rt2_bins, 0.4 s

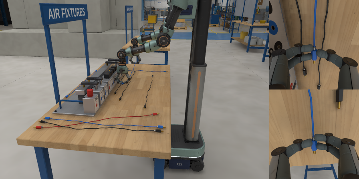R 442 -402 27, 0 0 -100, 99 -11 0, 4, tips 0 -12 129, 12 8 130, -12 11 131. L 484 210 26, 1 0 -100, -100 10 -1, 7, tips 0 13 129, 12 -10 130, -12 -11 130. Base. Camera 249 1737 584, 9 -93 -37, -100 -9 -1

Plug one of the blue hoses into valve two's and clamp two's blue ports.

0 128 158 157 127 127 183 255 128 128 128 128 128 128 128 128 128 124 124 153 128 129 78 255 128 126 127 128 130 128 128 130 127 128 128 128
